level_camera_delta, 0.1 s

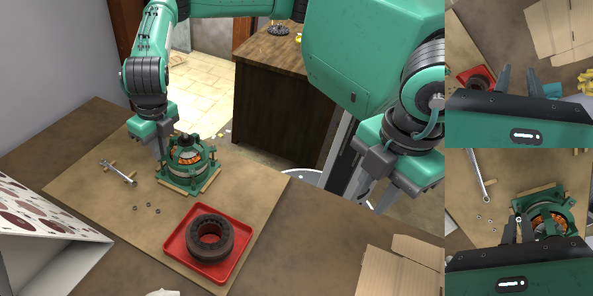R -140 526 530, 0 100 0, 59 -1 81, 10. L 240 385 295, 1 100 0, 46 0 -89, 30. Base. Camera 1446, 1 69 72, 100 -2 0

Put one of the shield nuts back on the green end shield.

R499502499500558501490 L500500499 B500500500
